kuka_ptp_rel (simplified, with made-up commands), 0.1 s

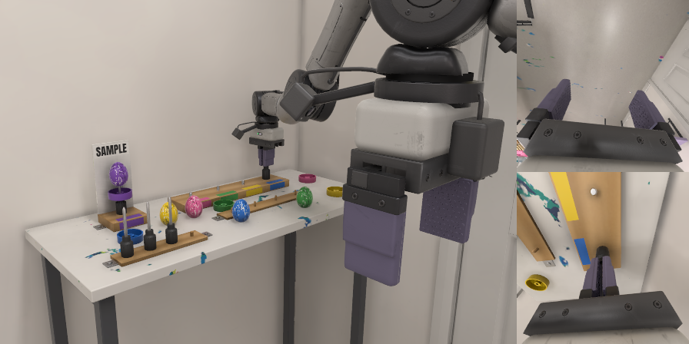R joints 12 21 103 68 -16 -86 60, 45 -717 77, 0 0 -100, 32 -95 0, 5. L joints 38 51 -58 116 -123 92 -18, 421 253 261, 1 -1 -100, -96 -29 -1, 94. Torso joints 634. Base. Camera 665 493 396, -43 -87 -25, -90 44 0

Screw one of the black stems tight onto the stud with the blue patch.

R: PTP_REL {A1 0.21, A2 0.08, A3 0.38, A4 0.00, A5 -0.17, A6 -0.02, A7 1.11}
R: GRIP(24.8)
